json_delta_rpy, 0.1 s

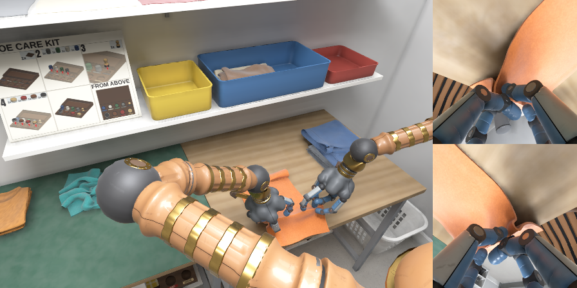R 579 -83 72, 5 34 -94, -100 0 -6, 2, tips 0 -6 176, -20 0 142, 0 15 177, -62 0 179. L 579 111 71, 6 -34 -94, 100 0 6, 2, tips 0 5 176, -20 0 142, -1 -17 178, -62 0 179. Base. Camera 79 498 920, 73 -26 -64, -33 -94 1

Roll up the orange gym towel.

{"right": {"position": {"x": 6.4, "y": -0.2, "z": 8.0}, "rotation": {"roll": -0.4, "pitch": -0.6, "yaw": -0.2}, "grip": 0.00}, "left": {"position": {"x": 6.7, "y": -0.3, "z": 7.2}, "rotation": {"roll": 0.2, "pitch": -0.6, "yaw": 0.0}, "grip": 0.00}}
